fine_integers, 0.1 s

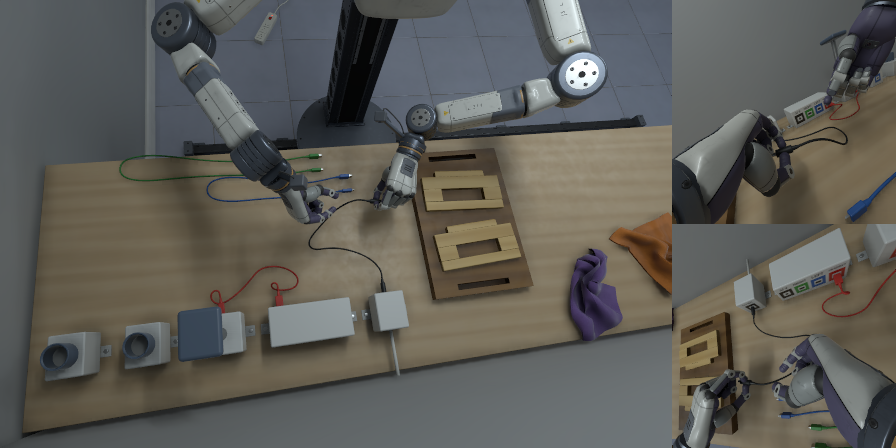R 553 -224 138, -20 85 -49, 74 -20 -64, 8, tips 15 30 124, 15 63 125, 7 44 74, -10 40 66, -22 39 59. L 549 -111 84, 39 -44 -80, -84 17 -51, 1, tips 17 -35 106, 19 -56 107, 7 -44 64, -10 -42 57, -21 -42 52. Base. Camera 826 -351 907, -28 16 -95, 13 98 13
55297,-22380,13815,-18549,-9849,-3059,818,1487,3032,12411,1516,6346,12505,659,4354,7428,-1032,4032,6576,-2155,3885,5947,54912,-11125,8434,-17347,23619,-9603,77,1741,-3457,10570,1870,-5621,10749,671,-4447,6406,-1016,-4178,5722,-2137,-4165,5180,0,0,0

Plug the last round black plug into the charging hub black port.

55310,-19378,13615,-18547,-9842,-3061,876,1494,3101,12424,1508,6384,12470,656,4336,7418,-1044,4052,6583,-2138,3900,5879,55389,-12102,10146,-15104,22488,-11577,0,1857,-4037,10291,1970,-4921,10349,669,-4540,6298,-989,-4236,5591,-2088,-4170,5162,-1,0,0
